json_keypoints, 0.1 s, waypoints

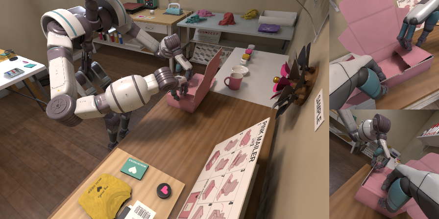R 725 -86 90, 5 19 -98, 9 98 19, 28, tips 21 35 153, 29 81 154, 6 85 154. L 657 100 54, -6 -20 -98, -100 7 4, 2, tips 21 -45 153, 28 -67 155, 6 -68 154. Base. Camera 1052 -806 698, -38 64 -67, 88 47 -6
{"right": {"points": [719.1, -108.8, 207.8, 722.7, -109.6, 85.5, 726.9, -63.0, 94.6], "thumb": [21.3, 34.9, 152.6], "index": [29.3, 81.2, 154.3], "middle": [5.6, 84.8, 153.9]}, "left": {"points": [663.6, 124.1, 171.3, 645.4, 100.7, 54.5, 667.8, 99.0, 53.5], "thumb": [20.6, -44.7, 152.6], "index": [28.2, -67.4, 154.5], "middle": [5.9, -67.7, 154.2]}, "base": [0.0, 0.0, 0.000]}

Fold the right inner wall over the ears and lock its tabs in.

{"right": {"points": [719.9, -108.7, 206.7, 723.3, -101.6, 85.9, 726.1, -70.9, 91.9], "thumb": [22.3, 40.6, 151.6], "index": [29.3, 77.2, 153.3], "middle": [5.9, 85.1, 154.1]}, "left": {"points": [664.8, 139.6, 220.7, 633.4, 117.2, 104.5, 682.1, 113.6, 102.3], "thumb": [21.4, -32.5, 152.7], "index": [29.3, -81.9, 154.4], "middle": [5.9, -81.3, 154.1]}, "base": [0.1, -0.2, 0.000]}
